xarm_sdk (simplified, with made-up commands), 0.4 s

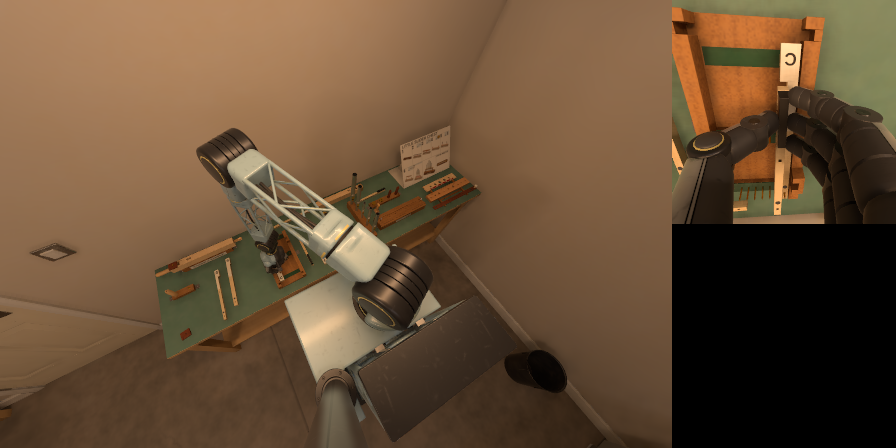R 524 254 84, 0 8 -100, -1 100 8, 5, tips 0 -16 175, 30 12 178, 0 12 178, -30 12 178. Base. Camera 0 172 1227, 45 -24 -86, -47 -88 0
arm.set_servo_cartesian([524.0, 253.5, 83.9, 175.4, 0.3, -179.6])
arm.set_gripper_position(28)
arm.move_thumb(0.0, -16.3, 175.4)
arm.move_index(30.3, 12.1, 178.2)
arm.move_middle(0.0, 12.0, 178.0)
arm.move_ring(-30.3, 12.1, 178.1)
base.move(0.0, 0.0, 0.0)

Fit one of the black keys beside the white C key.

arm.set_servo_cartesian([524.1, 253.7, 73.9, 175.4, 0.4, -179.6])
arm.set_gripper_position(0)
arm.move_thumb(0.0, 1.7, 167.4)
arm.move_index(30.3, 2.1, 174.2)
arm.move_middle(0.0, 1.9, 174.0)
arm.move_ring(-30.3, 2.2, 174.1)
base.move(-0.1, 0.0, 0.0)
